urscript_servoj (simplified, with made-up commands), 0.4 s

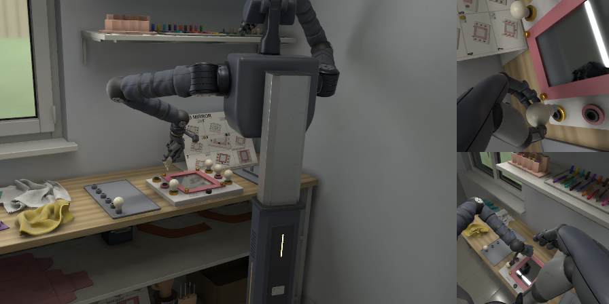R joints 104 28 -33 113 -68 97 -109, 288 -28 1459, -33 38 -87, 76 65 0, 96, tips 15 -12 123, 21 106 124, 4 106 125, -13 107 122, -28 104 102. L joints 74 55 -111 116 30 -62 29, 470 269 896, 11 56 -82, -71 62 32, 31, tips 15 -23 124, 24 -69 126, 6 -68 125, -10 -43 56, -22 -42 51. Torso joints 799. Base. Camera -1414 618 1503, 91 -30 -28, -30 -95 5
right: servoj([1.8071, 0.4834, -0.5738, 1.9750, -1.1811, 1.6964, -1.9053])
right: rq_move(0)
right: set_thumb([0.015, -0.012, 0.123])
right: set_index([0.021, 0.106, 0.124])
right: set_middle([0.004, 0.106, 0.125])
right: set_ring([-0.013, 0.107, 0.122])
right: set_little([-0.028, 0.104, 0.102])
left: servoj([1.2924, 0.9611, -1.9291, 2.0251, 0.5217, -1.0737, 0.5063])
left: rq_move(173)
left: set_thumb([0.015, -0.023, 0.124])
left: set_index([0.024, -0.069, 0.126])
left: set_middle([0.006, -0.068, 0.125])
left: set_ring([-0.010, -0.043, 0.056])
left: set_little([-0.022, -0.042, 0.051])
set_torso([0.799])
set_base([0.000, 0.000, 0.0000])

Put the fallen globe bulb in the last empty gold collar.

right: servoj([1.8049, 0.4854, -0.5728, 1.9740, -1.1806, 1.6974, -1.9085])
left: servoj([1.1845, 1.0996, -1.9504, 1.9571, 0.1287, -0.7490, 0.4650])
left: rq_move(212)
left: set_thumb([0.015, -0.036, 0.121])
left: set_index([0.023, -0.063, 0.124])
left: set_middle([0.006, -0.062, 0.123])
left: set_little([-0.021, -0.042, 0.051])
set_base([0.000, 0.000, 0.0002])
